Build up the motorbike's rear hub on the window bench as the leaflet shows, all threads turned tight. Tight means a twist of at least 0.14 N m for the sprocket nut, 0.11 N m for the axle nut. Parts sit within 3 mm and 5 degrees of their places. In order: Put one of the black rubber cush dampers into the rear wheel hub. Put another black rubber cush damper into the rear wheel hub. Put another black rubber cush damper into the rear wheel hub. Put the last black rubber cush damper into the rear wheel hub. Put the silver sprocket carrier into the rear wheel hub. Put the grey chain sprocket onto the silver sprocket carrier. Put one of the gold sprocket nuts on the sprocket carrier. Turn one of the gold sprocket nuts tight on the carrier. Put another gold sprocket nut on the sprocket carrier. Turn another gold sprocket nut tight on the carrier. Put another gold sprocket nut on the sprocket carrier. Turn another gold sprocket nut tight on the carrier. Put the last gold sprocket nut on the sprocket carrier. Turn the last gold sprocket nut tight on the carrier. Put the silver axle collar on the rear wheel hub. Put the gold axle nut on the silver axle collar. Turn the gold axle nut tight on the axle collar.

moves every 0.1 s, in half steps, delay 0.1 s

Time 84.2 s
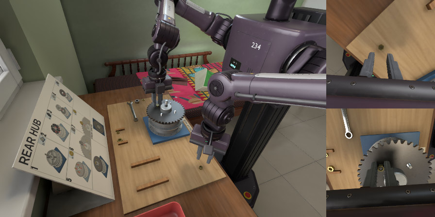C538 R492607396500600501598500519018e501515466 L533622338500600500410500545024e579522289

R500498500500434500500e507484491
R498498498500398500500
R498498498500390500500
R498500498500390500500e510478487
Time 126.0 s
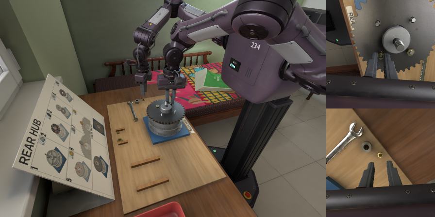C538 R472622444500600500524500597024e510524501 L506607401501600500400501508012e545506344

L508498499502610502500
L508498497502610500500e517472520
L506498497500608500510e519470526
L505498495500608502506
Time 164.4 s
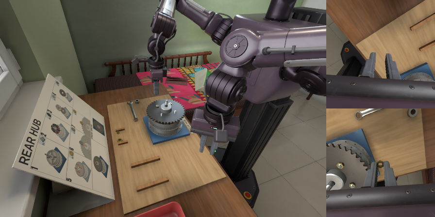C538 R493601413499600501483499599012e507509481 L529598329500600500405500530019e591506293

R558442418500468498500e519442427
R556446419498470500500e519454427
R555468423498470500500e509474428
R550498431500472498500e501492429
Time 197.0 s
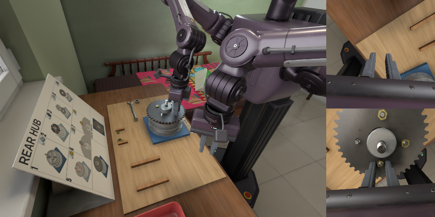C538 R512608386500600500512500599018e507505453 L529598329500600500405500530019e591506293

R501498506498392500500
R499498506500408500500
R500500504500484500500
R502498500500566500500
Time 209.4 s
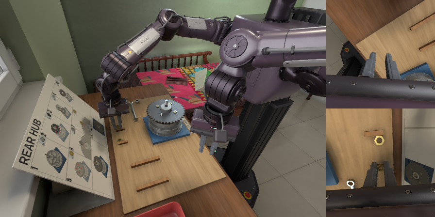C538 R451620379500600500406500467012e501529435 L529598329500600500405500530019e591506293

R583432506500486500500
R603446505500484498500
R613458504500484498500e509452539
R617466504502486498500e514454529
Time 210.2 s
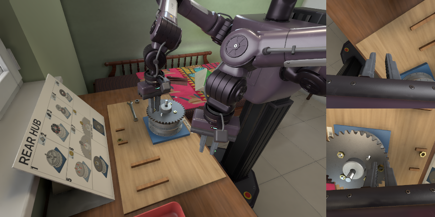C538 R494601380499600500415499447012e504511451 L529598329500600500405500530019e591506293

R521514504
R506504501500500500500
hold
hold
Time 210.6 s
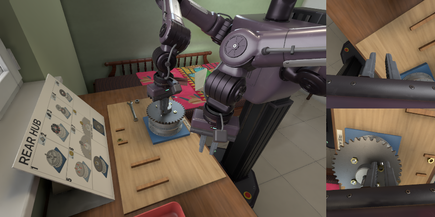C538 R497604380500600500416500446012e503512451 L529598329500600500405500530019e591506293

R500502504
R499506504
R500508502
R500508502
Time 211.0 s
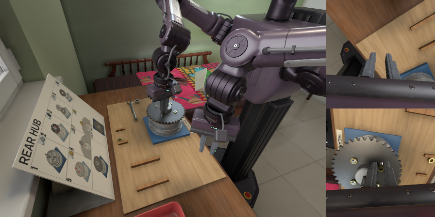C538 R497605380500600500416500446012e503512451 L529598329500600500405500530019e591506293

R502510502
R502510502498500500500
hold
R500502504
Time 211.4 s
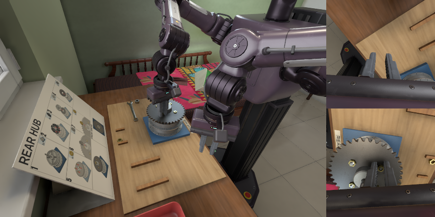C538 R497607380500600500416500446012e503513451 L529598329500600500405500530019e591506293

hold
hold
R498502502500546500500
R496502502500592500500e500504496
R496502502500608500500
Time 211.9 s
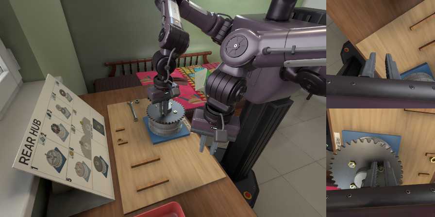C538 R497607380500600500405500468012e502514451 L529598329500600500405500530019e591506293

R497502504500610500500e498506498
R497502504500610500500e500502498
R497502506500610500500e500500498
R497502506500610500500e498502500
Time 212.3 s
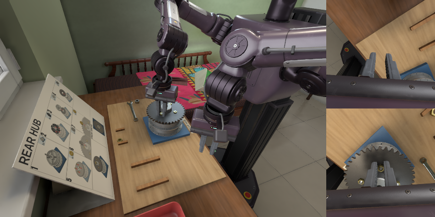C538 R496607380500600500412500548012e502514451 L529598329500600500405500530019e591506293

R499502506500610500510e498504500
R499502508500610500506e500502498
R501502508500594500500e502498498
R500502504500518500500e505492493
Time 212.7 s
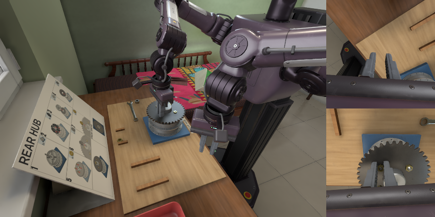C538 R495607381500600499476501597012e502514452 L529598329500600500405500530019e591506293

R502502500502434500500
R504498498500398502500
R506498499500392502500
R506498501500390500500
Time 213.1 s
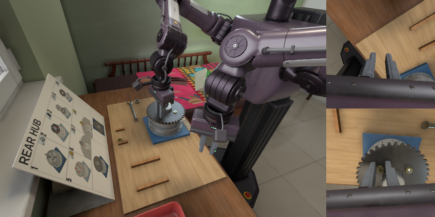C538 R495607380500600500435500576018e505510450 L529598329500600500405500530019e591506293

R504498501500390500500
R504498501500392500500
R506498501500392500488
R506500503500392500500
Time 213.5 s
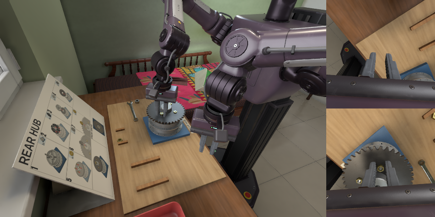C538 R496607380500600500400500502018e508505448 L529598329500600500405500530019e591506293

R504498503500406500500
R502498502500484498500
R500500502498568498500
R496500502498602500500
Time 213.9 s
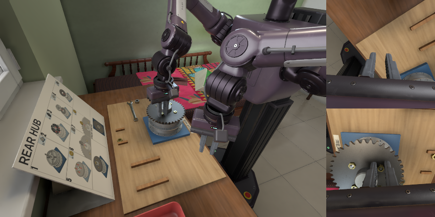C538 R497607380500600500405500468012e509504448 L529598329500600500405500530019e591506293

R496500502500610500500e482526504
R497500504500610500500
R497500504500610500500
R499500506500610500500
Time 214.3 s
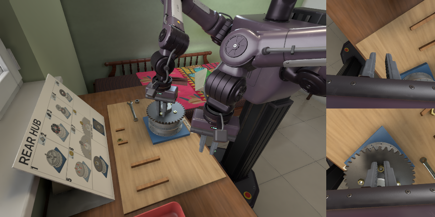C538 R496607380500600500413500549012e505510450 L529598329500600500405500530019e591506293

R499500506500608500510
R499500506500608500506e489522505
R501500506500594500500e494510501
R502500504500516500500
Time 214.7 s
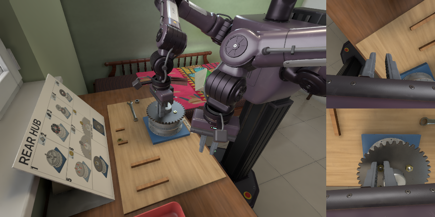C538 R495607381500600500476500597017e502514452 L529598329500600500405500530019e591506293

R502500500500434500500e511480489
R504498498500396500500
R506496497500390500500
R506498499500390500500
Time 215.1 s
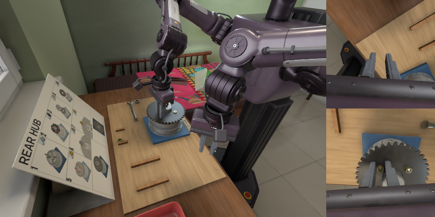C538 R496607380500600500434500576018e505510450 L529598329500600500405500530019e591506293

R504500501498392500500e519474488
R504498501498392500500
R506498503500392500488
R506498503500392500500
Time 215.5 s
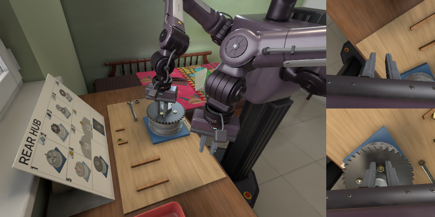C538 R496607380500600500400500502018e509503448 L529598329500600500405500530019e591506293

R504498503500398500500
R504498503500436500500
hold
hold
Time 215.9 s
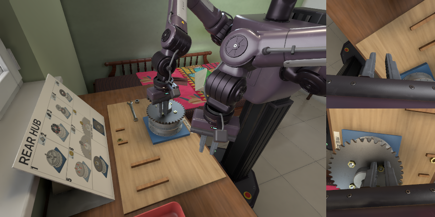C538 R497607380500600500416500446014e512500447 L529598329500600500405500530019e591506293

hold
hold
hold
R500498502500546500500
R498500500500592500500e482522504
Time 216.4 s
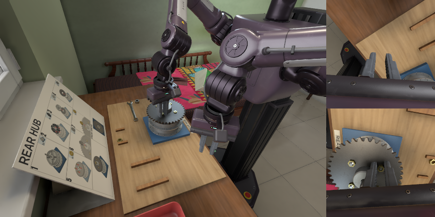C538 R497607380500600500409500458014e511501447 L529598329500600500405500530019e591506293

R496500500498608500500
R496498502498610500500
R496498502500608500500
R497500504500608500500
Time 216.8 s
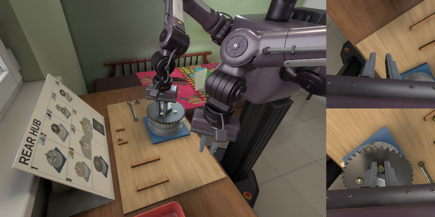C538 R496607380500600500408500539014e506507449 L529598329500600500405500530019e591506293

R497498504500608500500e485524508
R499498506500610500510
R499498506500610500504
R499498506500594500500
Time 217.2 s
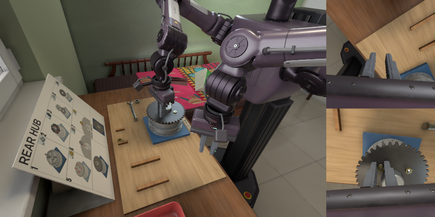C538 R495607381500600500468500595014e503513451 L529598329500600500405500530019e591506293

R500498504500516502500e500500498
R504500500500432500500
R506500497500396500500
R506498497498390500500
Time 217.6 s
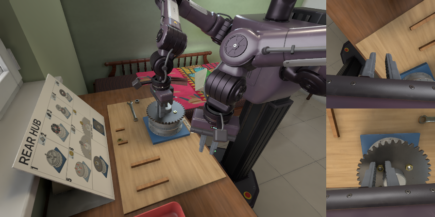C538 R495607381500600500443500582018e504511451 L529598329500600500405500530019e591506293

R506498499500392500500e519472488
R504498501500392500500
R506498501500392500500
R506500501500392500489
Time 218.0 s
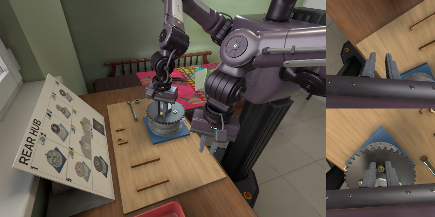C538 R496607380500600500401500512018e508505448 L529598329500600500405500530019e591506293

R506500503500392500500e521474487
R504498503498406500500
R500498502498484500500
R498498502500566500500
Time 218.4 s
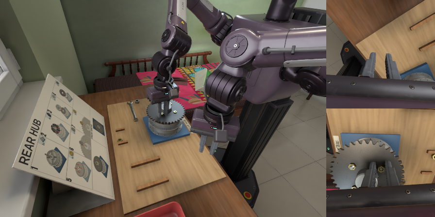C538 R497607380499600500408499461012e511502447 L529598329500600500405500530019e591506293

R496500502500602498500
R496500502500610498500e481526506
R497500504500610500500
R497500504500610500500
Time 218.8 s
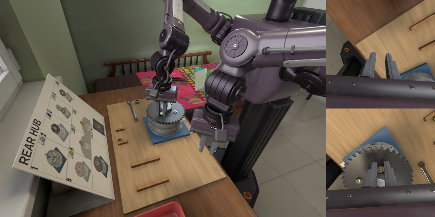C538 R496607380500600500408500539012e506507449 L529598329500600500405500530019e591506293

R499500506500608500500
R499500506500608500510
R499500508500610500506e487524506
R501500506500594500500
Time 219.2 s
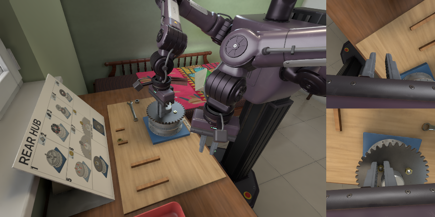C538 R495607381500600500468500595012e503513452 L529598329500600500405500530019e591506293

R502500504500516500500
R502500500500434500500
R504498498500396500500
R506496497500390500500e518472486
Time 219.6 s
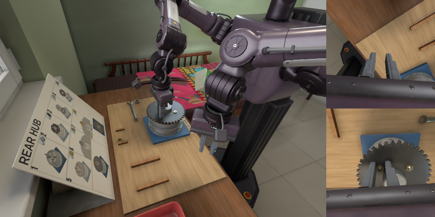C538 R495607380500600500443500582018e503512451 L529598329500600500405500530019e591506293

R506498499500390500500
R504498501500392500500
R504498501500392500500
R506498501498390500488e521472487
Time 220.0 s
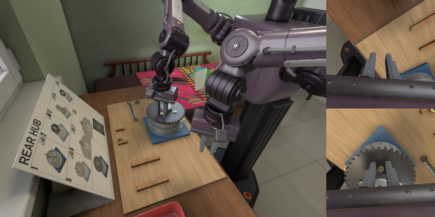C538 R496607380500600500401500513018e508506448 L529598329500600500405500530019e591506293

R506500503498390500500
R506498503500400500500
R504498503500438500500
hold
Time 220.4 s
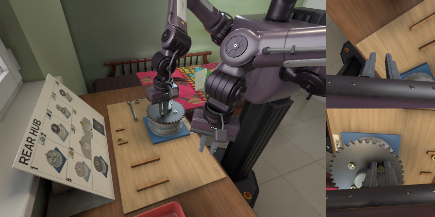C538 R497607380500600500415500447012e512501446 L529598329500600500405500530019e591506293

R500498504500498500500
hold
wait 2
R500498502500546500500
R498498502500594500500
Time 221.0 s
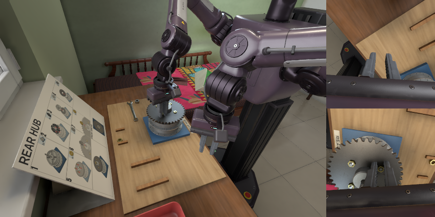C538 R497607380500600500409500458012e511502447 L529598329500600500405500530019e591506293

R496498502500608500500
R496498502500608500500e481526506
R497498504500608500500
R499498504500608500500
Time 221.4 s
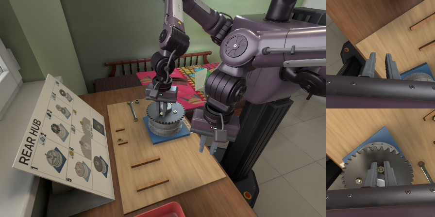C538 R496607380500600500408500539012e506508449 L529598329500600500405500530019e591506293

R499498506500608500500
R499498506500608500510e485524510
R501498506500608500506
R501498506500594500500
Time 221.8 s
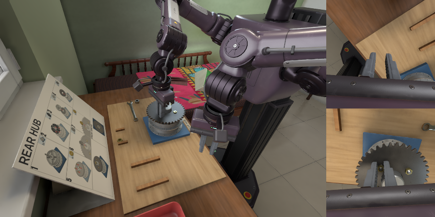C538 R495607381500600500467500595019e503514451 L529598329500600500405500530019e591506293

R500498504500516500500
R502500500500434500500e509482491
R506500497500398500500
R506500497500390500500
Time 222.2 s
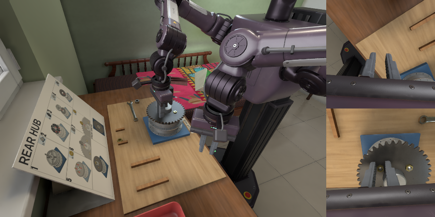C538 R495607381500600500443500582018e504511450 L529598329500600500405500530019e591506293

R506498499500390500500
R504498501498390500500e519472490
R504498501498392500500
R506498501500392500488
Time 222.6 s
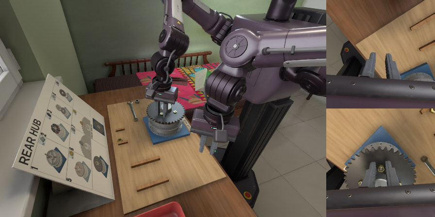C538 R496607380500600500401500512018e508505449 L529598329500600500405500530019e591506293

R508498503500392500500
R504498503500406500500
R500500504500484500500
R498500502500568500500e488516503
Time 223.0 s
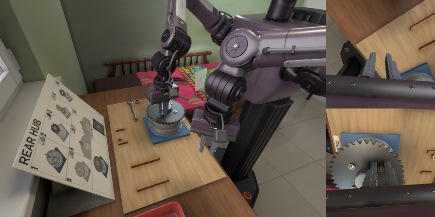C538 R497607380500600500408500460014e510502447 L529598329500600500405500530019e591506293

R496500502500602500500
R496500502500608500500
R497500504498610500500
R497500504498610500500
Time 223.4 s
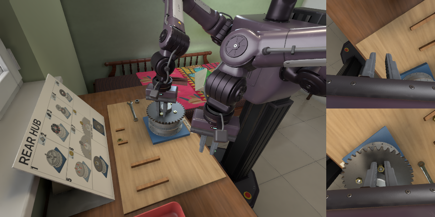C538 R496607380500600500408500539014e506508449 L529598329500600500405500530019e591506293

R499500506500610500500e485524506
R499500506500608500510
R499500506500608500504
R501500506500594500500
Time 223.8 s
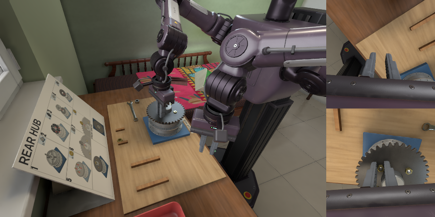C538 R495607381500600500467500595014e502514452 L529598329500600500405500530019e591506293

R502500504500516500500
R502498500500434500500e511482491
R504498498500398500500
R506498497500390500500
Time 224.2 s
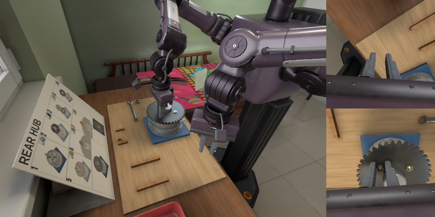C538 R495608381500600500443500582018e504512451 L529598329500600500405500530019e591506293

R506498499500390500500
R504498501500390500500e519472488
R504500501500392500500
R506498501498392500489
